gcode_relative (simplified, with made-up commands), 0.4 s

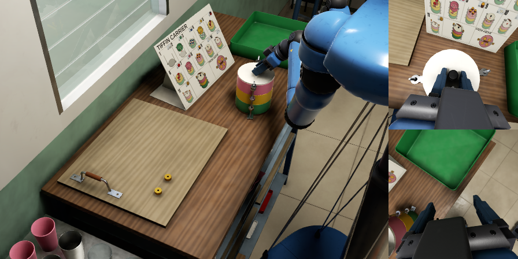R 547 -386 1077, 40 -15 -91, -34 -94 0, 94. L 562 -73 1035, 58 27 -77, 42 -91 0, 33. Base. Camera -475 1077 2122, 57 -46 -68, -62 -78 0

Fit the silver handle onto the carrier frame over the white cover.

T2 G91 G1 X-0.3 Y0.9 Z10.8 A0.0 B0.0 C0.0 S37.7
